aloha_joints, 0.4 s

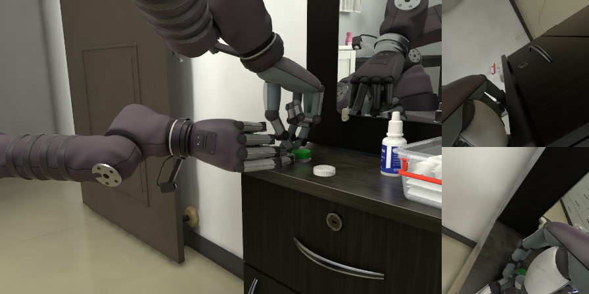R joints 59 45 67 101 -102 55 73, 691 -410 645, 4 2 -100, 89 -46 3, 0, tips 10 46 135, 22 42 137, 10 52 142, -9 32 66, -22 32 59. L joints 2 109 76 73 -139 8 -57, 677 -413 632, 81 -58 -12, 58 81 0, 0, tips 14 -34 137, 15 -58 138, 7 -38 66, -9 -36 57, -23 -36 52. Torso joints 181. Camera 92 -680 789, 81 54 -21, 55 -84 -4
[0.029, 1.903, 1.333, 1.276, -2.425, 0.139, -0.987, 0.00, 0.014, -0.034, 0.137, 0.015, -0.058, 0.138, 0.007, -0.038, 0.066, -0.009, -0.036, 0.057, -0.023, -0.036, 0.052, 1.034, 0.791, 1.165, 1.755, -1.784, 0.965, 1.268, 0.00, 0.010, 0.046, 0.135, 0.022, 0.042, 0.137, 0.010, 0.052, 0.142, -0.009, 0.032, 0.066, -0.022, 0.032, 0.059, 0.181]

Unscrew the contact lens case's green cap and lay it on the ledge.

[0.029, 1.905, 1.335, 1.271, -2.426, 0.138, -0.988, 0.00, 0.020, -0.066, 0.122, 0.022, -0.017, 0.114, 0.007, -0.038, 0.066, -0.009, -0.035, 0.058, -0.023, -0.036, 0.051, 1.007, 0.764, 1.150, 1.730, -1.766, 1.030, 1.341, 0.12, 0.015, 0.021, 0.140, 0.024, 0.063, 0.140, 0.008, 0.065, 0.140, -0.009, 0.032, 0.069, -0.022, 0.032, 0.062, 0.181]
